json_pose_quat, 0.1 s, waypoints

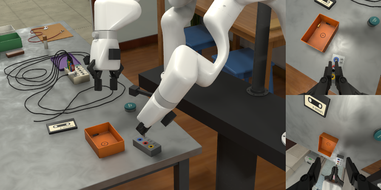R 546 -115 961, 29 32 -90, -94 -9 -34, 60. L 543 87 889, 17 -52 -83, -95 -30 -1, 7. Camera 1278 1103 1699, -51 -71 -49, -79 61 -4
{"right": {"position": [0.546, -0.115, 0.961], "rotation": [0.224, -0.739, 0.635, -0.007], "gripper": 0.060}, "left": {"position": [0.543, 0.087, 0.889], "rotation": [0.166, 0.770, -0.569, 0.235], "gripper": 0.007}}

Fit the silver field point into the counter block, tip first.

{"right": {"position": [0.534, -0.125, 0.973], "rotation": [0.199, -0.734, 0.644, -0.078]}, "left": {"position": [0.542, 0.088, 0.880], "rotation": [0.148, 0.780, -0.574, 0.201], "gripper": 0.000}}
